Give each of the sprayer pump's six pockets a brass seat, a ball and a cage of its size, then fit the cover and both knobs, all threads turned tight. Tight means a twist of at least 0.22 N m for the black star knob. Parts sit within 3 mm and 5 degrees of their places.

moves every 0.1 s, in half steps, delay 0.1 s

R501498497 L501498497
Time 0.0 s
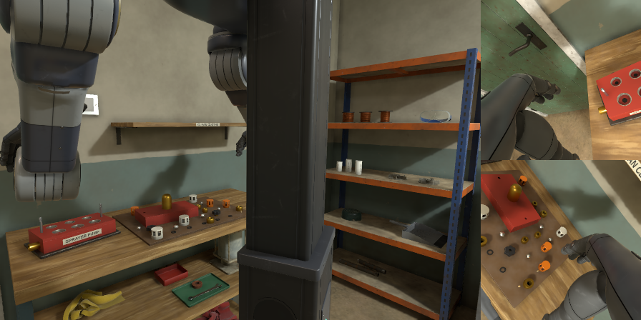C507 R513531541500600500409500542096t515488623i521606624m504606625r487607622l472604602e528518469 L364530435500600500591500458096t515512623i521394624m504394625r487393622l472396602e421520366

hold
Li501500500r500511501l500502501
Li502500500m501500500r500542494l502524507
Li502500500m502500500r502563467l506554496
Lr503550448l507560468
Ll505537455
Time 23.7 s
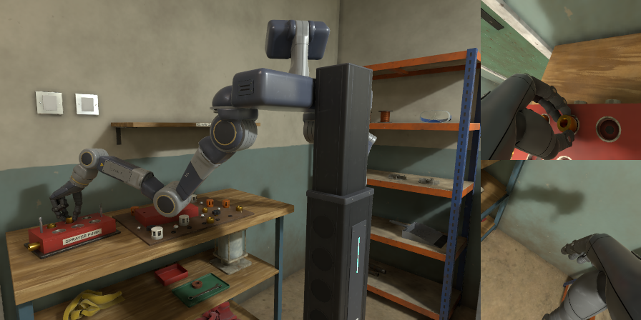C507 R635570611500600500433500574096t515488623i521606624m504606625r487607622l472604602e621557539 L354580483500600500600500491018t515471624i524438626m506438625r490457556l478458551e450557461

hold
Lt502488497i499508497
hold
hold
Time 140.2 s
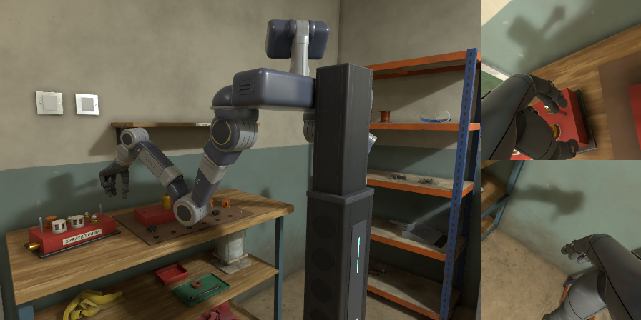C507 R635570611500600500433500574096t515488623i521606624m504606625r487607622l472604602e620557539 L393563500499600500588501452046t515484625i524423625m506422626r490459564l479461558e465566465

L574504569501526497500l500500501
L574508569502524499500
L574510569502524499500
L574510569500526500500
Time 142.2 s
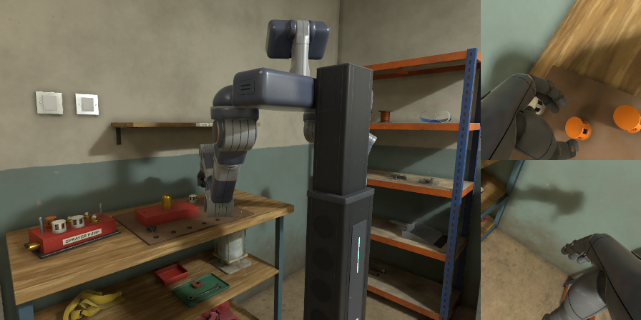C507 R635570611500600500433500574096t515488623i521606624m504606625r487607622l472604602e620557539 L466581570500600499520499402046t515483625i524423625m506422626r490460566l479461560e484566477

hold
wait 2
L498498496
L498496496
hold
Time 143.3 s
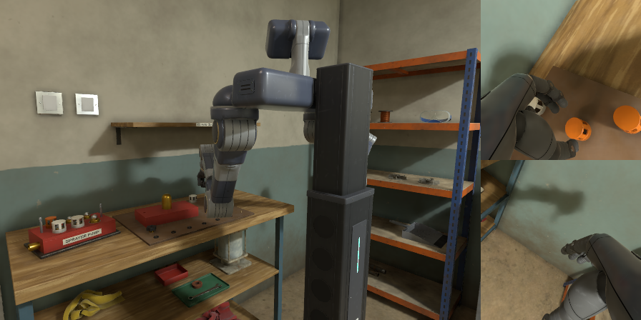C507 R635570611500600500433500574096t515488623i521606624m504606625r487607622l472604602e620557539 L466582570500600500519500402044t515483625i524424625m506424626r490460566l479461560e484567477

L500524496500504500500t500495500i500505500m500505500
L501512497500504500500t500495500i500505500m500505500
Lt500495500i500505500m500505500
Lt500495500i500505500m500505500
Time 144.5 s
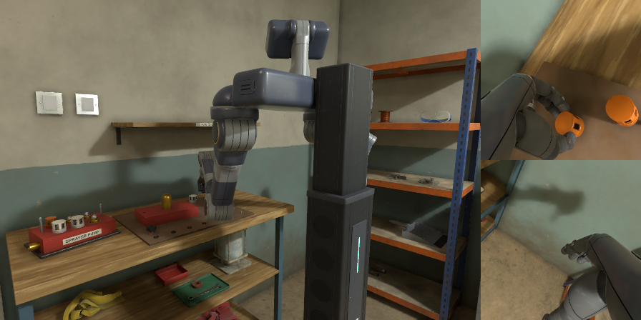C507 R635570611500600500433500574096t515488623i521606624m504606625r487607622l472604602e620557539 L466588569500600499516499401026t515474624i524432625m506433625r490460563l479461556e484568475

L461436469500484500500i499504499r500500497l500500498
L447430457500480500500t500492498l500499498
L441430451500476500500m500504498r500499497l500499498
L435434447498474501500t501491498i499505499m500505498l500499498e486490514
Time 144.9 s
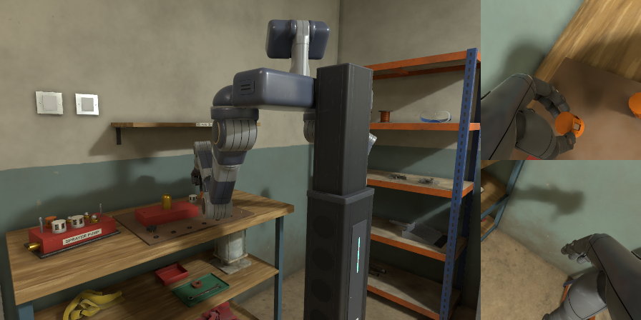C507 R635570611500600500433500574096t515488623i521606624m504606625r487607622l472604602e620557539 L458575563500600500526500404026t515474624i524433625m506433625r491460559l479460554e482567476

L431442444500474500500t501490498
L429448443500474500500r499499499l500499499
L425456438498474501500l500499499
L422464437498474501500
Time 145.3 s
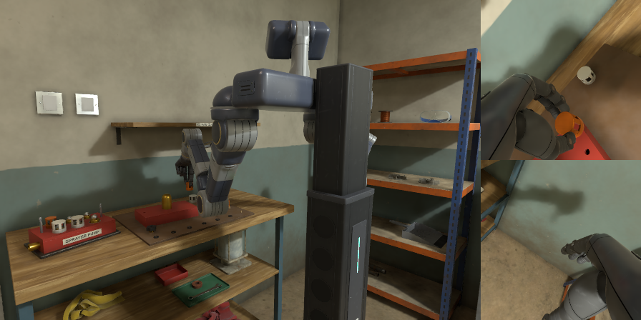C507 R635570611500600500433500574096t515488623i521606624m504606625r487607622l472604602e620557539 L444563552500600501545500411026t515474624i523433625m506433625r490459557l478459552e478565478

L419474436500474500500r500499499
L419480434500474500500
L419484434500474500500
L417488435500472500500
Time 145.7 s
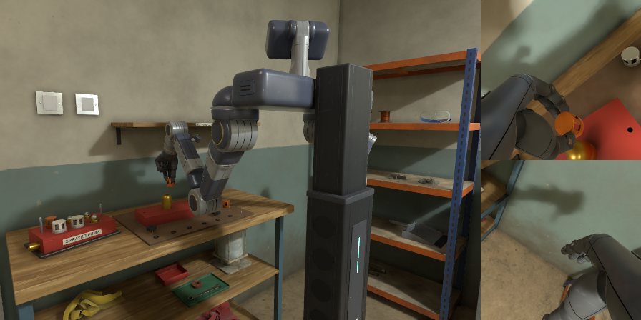C507 R635570611500600500433500574096t515488623i521606624m504606625r487607622l472604602e620557539 L426557538500600500562500421026t515474624i523433625m506433625r490458556l478458551e472563477

L417494435500474500500
L418496432498474501500
L418498432498474501500
L418498432501474502500
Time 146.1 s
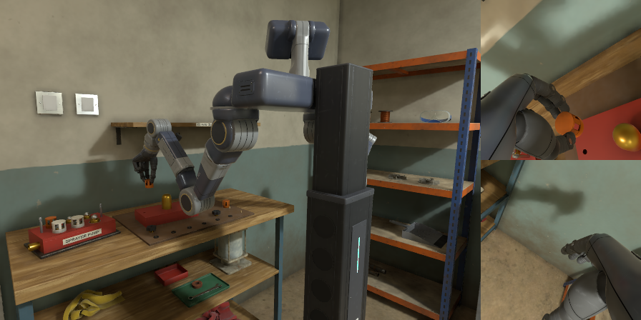C507 R635570611500600500433500574096t515488623i521606624m504606625r487607622l472604602e621557539 L408555524500600500576500435026t515474624i523433625m506433625r490458556l478458551e465561475

L416500433501474502500
L417498435500474500500
L419500434500474500500
L419500434501476502500
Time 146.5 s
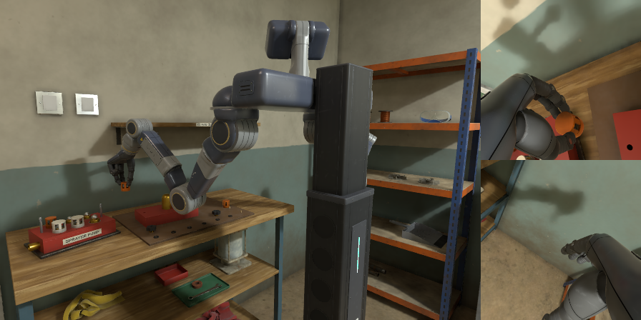C507 R635570611500600500433500574096t515488623i521606624m504606625r487607622l472604602e621557539 L390555510501600500587500451026t515474624i523433625m506433625r490458556l478458551e459559472

L418500432501474502500
L416498433500474500500
L417504435500474500500
L421514435501476502500
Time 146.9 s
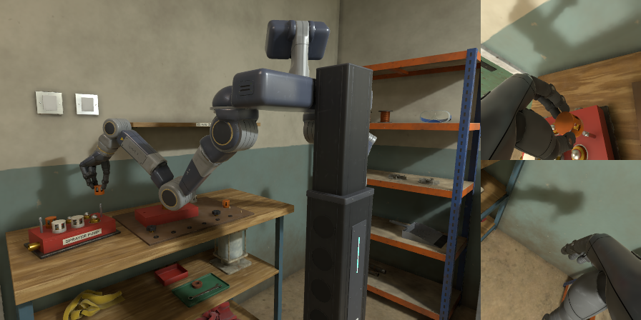C507 R635570611500600500433500574096t515488623i521606624m504606625r487607622l472604602e621557539 L372555497501600500595500469026t515474624i523433625m506433625r490458556l478458551e451554469

L431534442501478502500
L444552454499482503500
L467558473498490501500
L486550486500496500500
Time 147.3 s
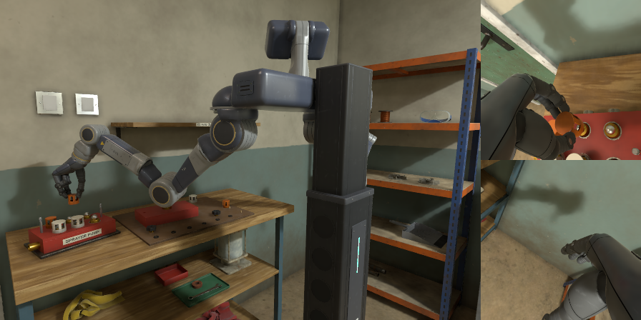C507 R635570611500600500433500574096t515488623i521606624m504606625r487607622l472604602e621557539 L356562485500600500599500485026t515474624i523433625m506433625r490458556l478458551e446551465

L498528494
hold
L502500499
hold
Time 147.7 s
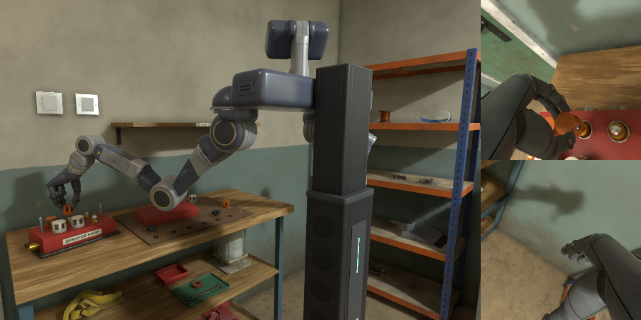C507 R635570611500600500433500574096t515488623i521606624m504606625r487607622l472604602e621557539 L354569483500600500599500487026t515474624i523433625m506433625r490458556l478458551e447553463

L502502499
L503510501
L501518502
L501524502t500491498r500499499
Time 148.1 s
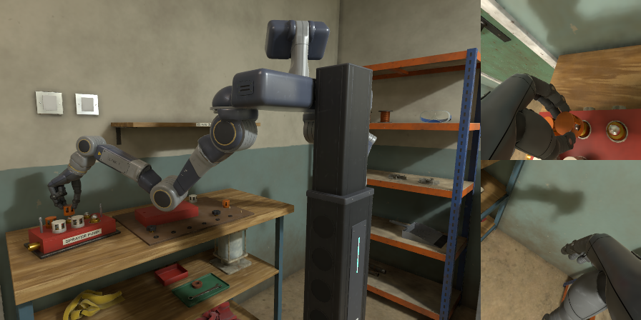C507 R635570611500600500433500574096t515488623i521606624m504606625r487607622l472604602e621557539 L354570483500600500599500487026t515474624i523433625m506433625r490458556l478458551e447554463

L502528499
L501524497
L498516496
hold
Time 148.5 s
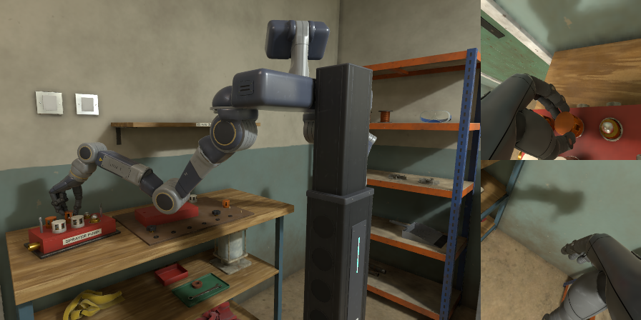C507 R635570611500600500433500574096t515488623i521606624m504606625r487607622l472604602e621557539 L355575484500600500599500487026t515474624i523433625m506433625r490457556l478458551e449556463

L501502497
hold
hold
hold
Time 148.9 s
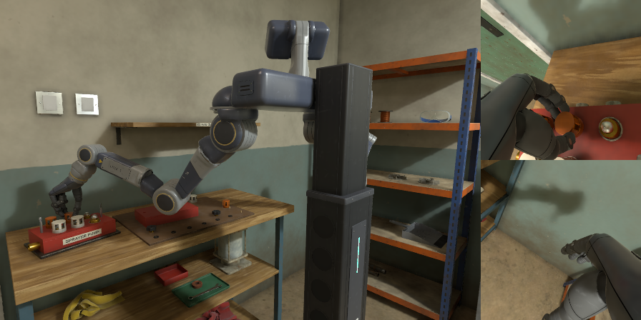C507 R635570611500600500433500574096t515488623i521606624m504606625r487607622l472604602e621557539 L354576484500600500599500487026t515474624i523433625m506433625r490457556l478458551e449556463

hold
L501498497t500495499i500502499m500503499
L501496497t500501500i500501500m500501500
Lt500501500i500498500m500498500
L502490499t500502500i500497500m500497500
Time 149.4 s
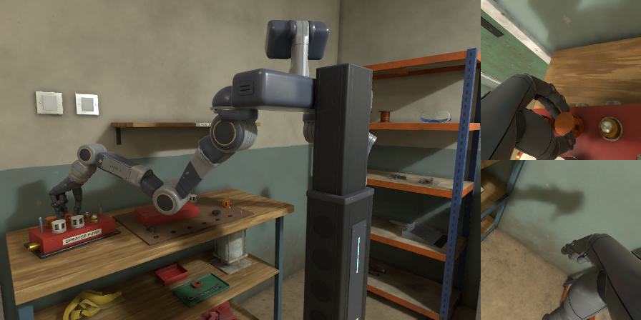C507 R635570611500600500433500574096t515488623i521606624m504606625r487607622l472604602e621557539 L354576484500600500599500487028t515475624i524433625m506433625r490457556l478458551e449556463

L508470503t500503500i500496500m500496500
L517448510500504500500t500508500i500492500m500492500r500501502l500501501
L544448527500510500500t500510500i500490500m500490500r500503503l501503503
L573462545500514500500m500492500r500502506l501502505
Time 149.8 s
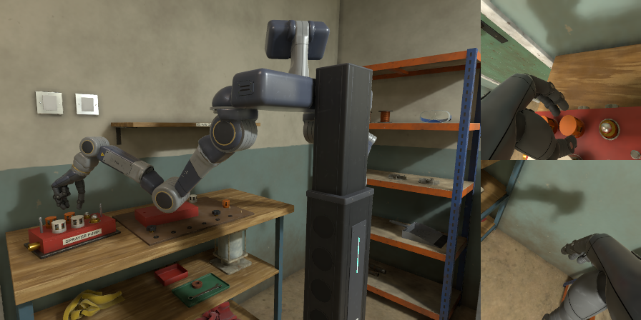C507 R635570611500600500433500574096t515488623i521606624m504606625r487607622l472604602e621557539 L357568486500600500599500485040t515480624i524426625m507426625r490458557l478459551e448555464

L587484559500516500500r500501504l500501503
L589502563500518500500l500500502
L585512569499518498500r500500502l500499503
L581514575499518498500
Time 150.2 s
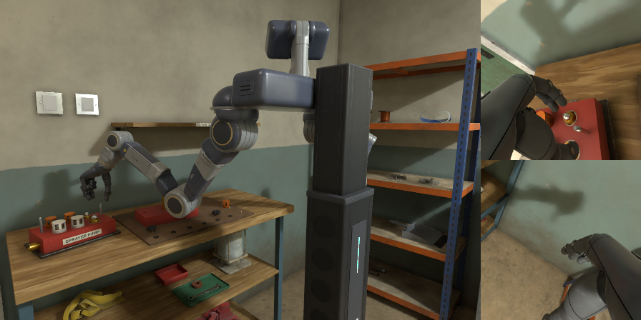C507 R635570611500600500433500574096t515488623i521606624m504606625r487607622l472604602e621557539 L376566499499600500596501472051t515486624i524420625m507420625r490460561l478461556e457560467

L576512579502518499500r500500502l500500503
L571512581502518499500r500500502
L569512584500518500500r500500502
L568512585499518498500r500500502l501500501
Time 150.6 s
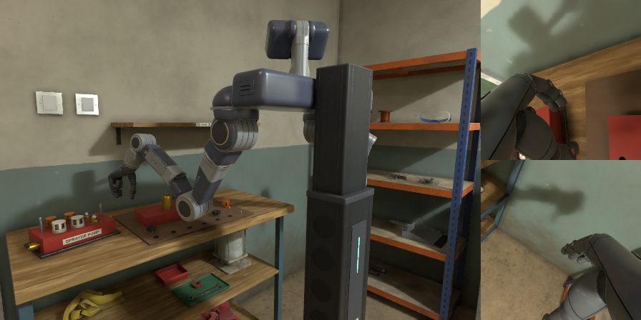C507 R635570611500600500433500574096t515488623i521606624m504606625r487607622l472604602e621557539 L392569517499600500592500460052t515486624i524420625m507420625r490460564l478461559e465564469

L564512586500518500500
L562512587502518499500
L563512589502518499500
L563510589502518499500
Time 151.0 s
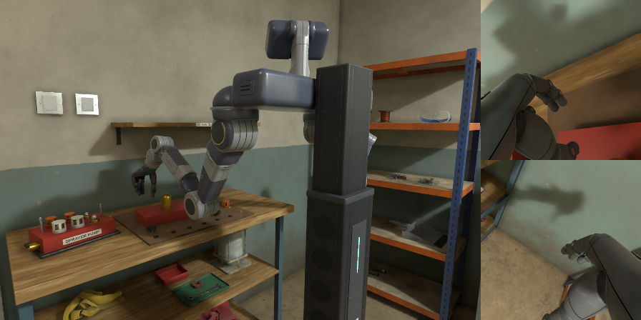C507 R635570611500600500433500574096t515488623i521606624m504606625r487607622l472604602e621557539 L406572536500600500585500448052t515487624i524420625m507420625r490460566l479461560e470565473

L563512589500518500500
L563512589500518500500
L563510589502518499500
L560510588502518499500
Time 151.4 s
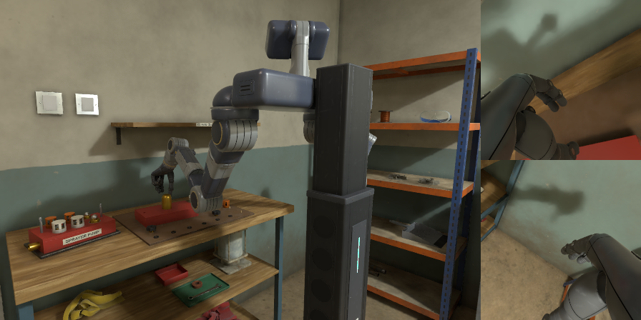C507 R635570611500600500433500574096t515488623i521606624m504606625r487607622l472604602e621557539 L420574556500600499577500437052t515487624i524420625m507420625r490460566l479461560e473562479

L562512587500518500500
L562512587502518499500
L562512587502518499500
L558512582503516501500
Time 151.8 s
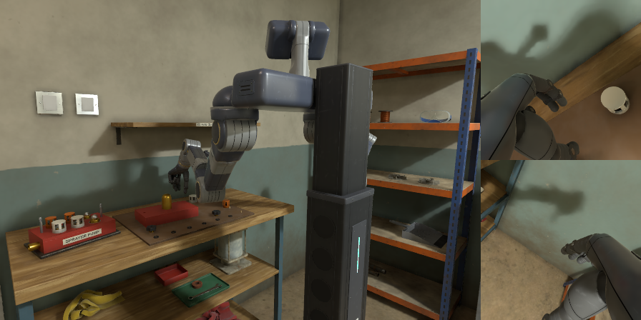C507 R635570611500600500433500574096t515488623i521606624m504606625r487607622l472604602e620557539 L434577576500600499568499427052t515487624i524420625m507420625r490460566l479461560e476556487

L546514563503512501500
L531516543502510499500
L515510520
hold
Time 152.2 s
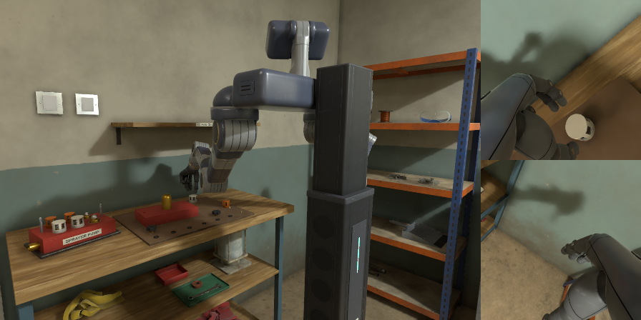C507 R635570611500600500433500574096t515488623i521606624m504606625r487607622l472604602e620557539 L443581589500600500561500421052t515487624i524420625m507420625r490460566l479461560e478549494

hold
hold
L500516496500498500500t500496500i500504500m500504500
L500534494500496500500t500495500i500505500m500505500
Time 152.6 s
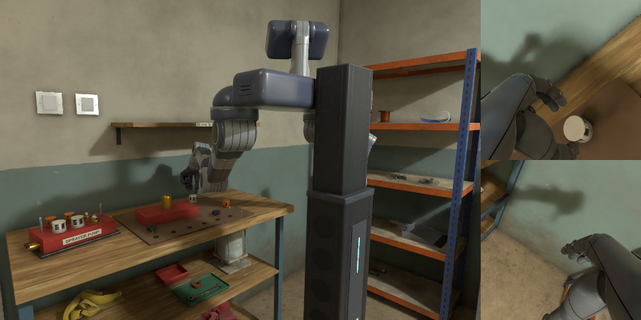C507 R635570611500600500433500574096t515488623i521606624m504606625r487607622l472604602e620557539 L443581589500600500561500421052t515486624i524420625m507420625r490460566l479461560e478549495

L500534494500496500500t500495500i500505500m500505500
L498522496501496502500t500496500i500505500m500505500
L501512497t500496500i500505500m500505500
L501504497500498500500t500496500i500505500m500505500
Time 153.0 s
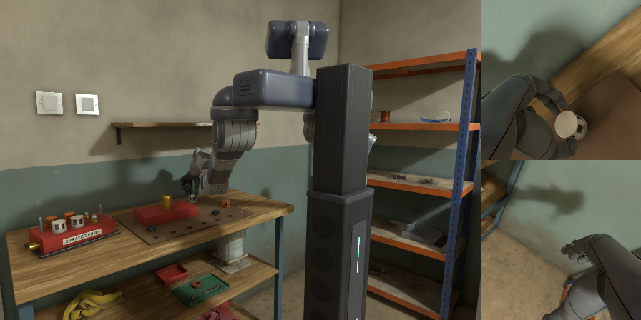C507 R635570611500600500433500574096t515488623i521606624m504606625r487607622l472604602e620557539 L443588589500600500563500423039t515481624i524427625m507427625r490460566l479461560e479551493

Lt500496500i500505500m500505500
Lt500499500i500505500m500505500
Li500501500m500501500
Lt501494499i500501499m500501499r500500499l500500499
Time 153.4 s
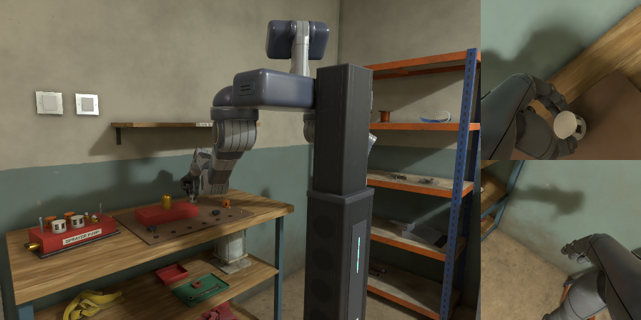C507 R635570611500600500433500574096t515488623i521606624m504606625r487607622l472604602e620557539 L443588589500600500564500423033t515480625i524432626m507432626r490460566l479461560e479551493

Lt501488498i499502499m500503498r500500497l500500497
Li499504499
L500496494i499505499m500505498r500500497l501500497
L490480482500498500500r500500497l501499498
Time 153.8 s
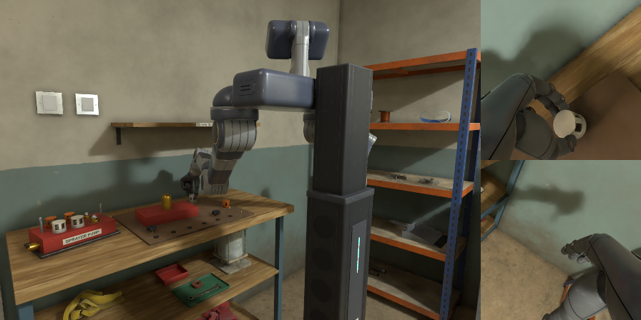C507 R635570611500600500433500574096t515488623i521606624m504606625r487607622l472604602e620557539 L443588589500600500564500423031t515477624i523431625m507431625r490460563l479461557e479551493

L480464467500496500500l501499498
L466460445502494499500r500500497l500500498
L453464424500492500500
L445470415500490500500m499505499r500499497l500500498
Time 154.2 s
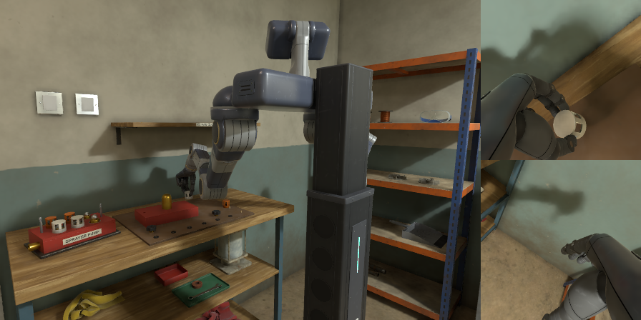C507 R635570611500600500433500574096t515488623i521606624m504606625r487607622l472604602e620557539 L437581580500600500567501425031t515477624i523431625m507431625r491460560l479460554e478554490

L445474415500488500500
L444476413499488498500
L444476413497488499500t500490498m500505499r499499499l500499498
L444476413498490501500
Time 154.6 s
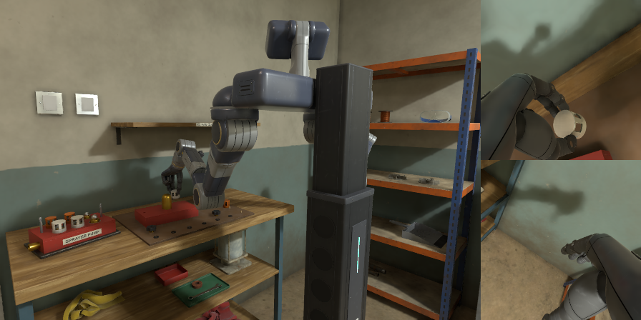C507 R635570611500600500433500574096t515488623i521606624m504606625r487607622l472604602e621557539 L425575562500600501573500431031t515477624i523431625m506431625r491459557l479460553e475560482

L444476413500490500500
L444476413500490500500r500499499l500499499
L444476413500488500500
L444476413500488500500
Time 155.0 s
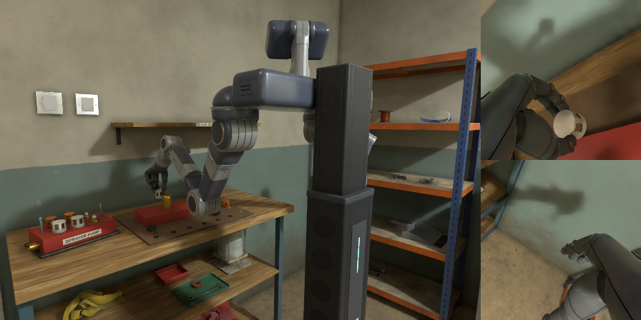C507 R635570611500600500433500574096t515488623i521606624m504606625r487607622l472604602e621557539 L413570543500600501578501437031t515477624i523431625m506431625r490458556l478458551e472564476

L445476415498490501500
L444478413497490499500
L444476413499488498500
L444476413500488500500
